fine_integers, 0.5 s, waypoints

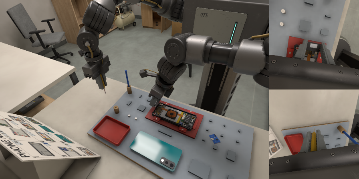R 636 -206 139, 0 0 -100, -94 -35 0, 14. L 498 -31 61, 6 -33 -94, -96 -27 4, 37. Camera 849 308 552, -45 -61 -65, -74 66 -10
63601,-20608,13897,-25846,17849,54,1351,49753,-3142,6104,22988,-17362,3652,3684

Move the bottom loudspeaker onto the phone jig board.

63606,-20652,13884,-25840,17847,61,1,48061,-8559,5054,22986,-17371,3665,2776
